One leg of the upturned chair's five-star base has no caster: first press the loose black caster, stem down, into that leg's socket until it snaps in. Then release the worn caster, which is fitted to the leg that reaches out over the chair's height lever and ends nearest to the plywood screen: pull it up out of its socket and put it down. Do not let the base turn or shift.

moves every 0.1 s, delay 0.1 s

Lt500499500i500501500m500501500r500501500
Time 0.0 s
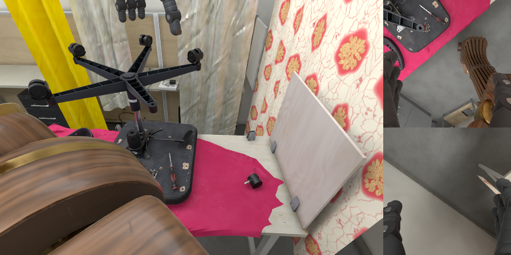C540 R628566227500600500433500574126t500425645i523574647m500574647r477574647e580480162 L476521360500600500567500426126t500576645i523426647m500426647r477426647e411484308

L502501500499499499500t500491500i500509500m500509500r500509500
L507504500498496498500t500488500i500512500m500512500r500512500
L514508501495492497500t500489500i500511500m500511500r500511500
L523514501492489495500t500491500i500511500m500511500r500511500
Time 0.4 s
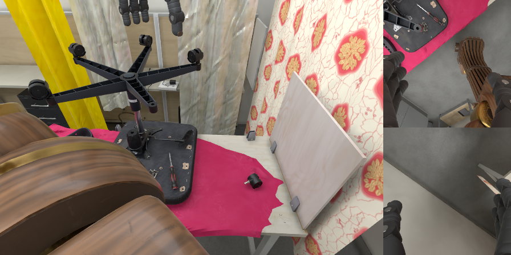C540 R629566227500600500433500574126t500425645i523574647m500574647r477574647e580480162 L478522360502600498570497429112t500566645i523436647m500436647r477436647e412484308

L530519501489485493500t500493500i500511500m500511500r500511500
L536524500486481492500t500494500i500511500m500511500r500511500
L538527499484480492500t500494500i500511500m500511500r500511500
L536528498483480492500t500493499i500510500m500510500r500510500
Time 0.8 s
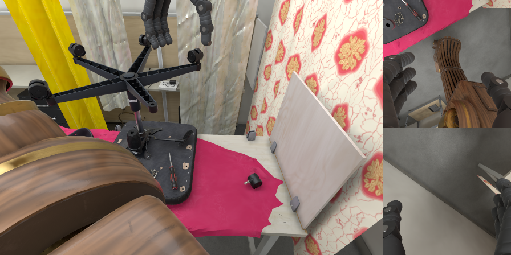C540 R629566227500600500433500574126t500425645i523574647m500574647r477574647e580480162 L492531359514597481584478450092t500558646i523449647m500449647r477449647e417484315

L535527497483480492500t500492499i500504500m500504500r500504500
L533527496482480493500t500491500i500503500m500503500r500503500
L531527495481481493500t500496500i500500499m500500499r500500499
L530526494481481493500t500493500i500506499m500506499r500506499
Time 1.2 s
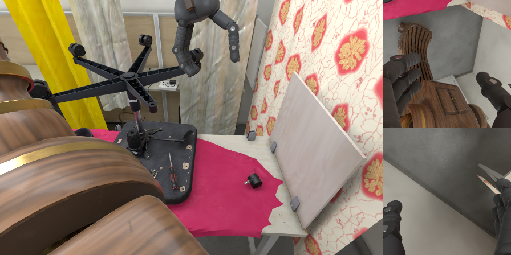C540 R629566227500600500433500574126t500425645i523574647m500574647r477574647e580480162 L508543358532587463591461485077t500550645i523456647m500456647r477456647e421488326

L528525495480481494500t500498500i500501500m500501500r500501500
L526524495480482495500i500501500m500501500r500501500
L525522495480482495500t500487499i500505500m500505500r500505500
L523521495480482495500t500497499i500499500m500499500r500499500
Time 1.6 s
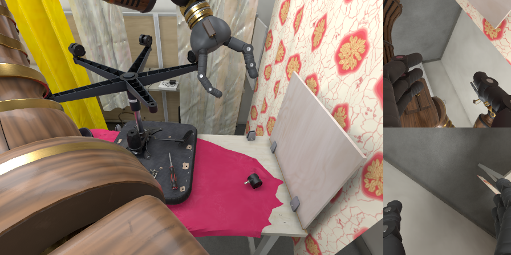C540 R629566227500600500433500574126t500425645i523574647m500574647r477574647e580480162 L521554355550571451586455523071t500547645i523458646m500458646r477458646e421496336

L521520496480482496500t500493499i500502500m500502500r500502500
L520518496479482497500t500503500i500497500m500497500r500497500
L518517497479482497500
L517517498479482497500
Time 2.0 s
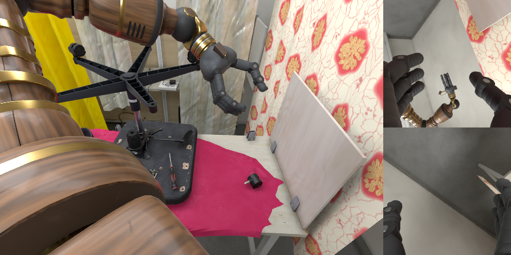C540 R629566227500600500433500574126t500425645i523574647m500574647r477574647e580480162 L530562353568551447573464559065t500542645i523459646m500459646r477459646e419507344

L515517499479483497500
L513516500479483498500
L512515501479483499500
L511515501479483499500
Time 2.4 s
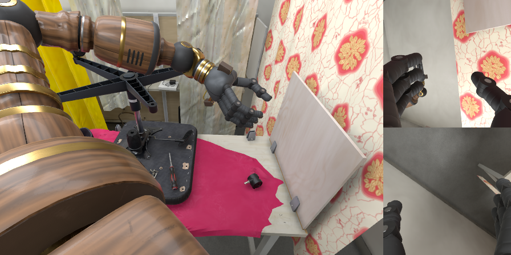C540 R629566227500600500433500574126t500425645i523574647m500574647r477574647e580480162 L537569353582533453553486584068t500544645i523458646m500458646r477458646e414522349

L510515502479483499500
L509515503478484499500
L508515504478484499500
L507515504478484500500
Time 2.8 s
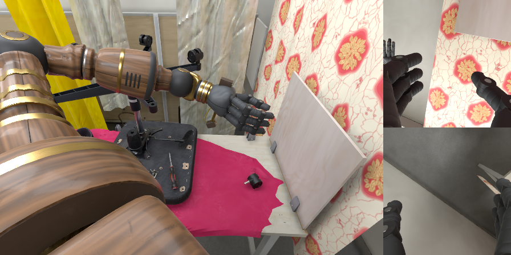C540 R629566227500600500433500574126t500425645i523574647m500574647r477574647e580480162 L542575355593518467531515594069t500544645i523458646m500458646r477458646e410537351

L505515505478484500500e488544496
L504515506478484500500e487547493
L503516507477483500500e491541493
L501519507474482501500e494539492
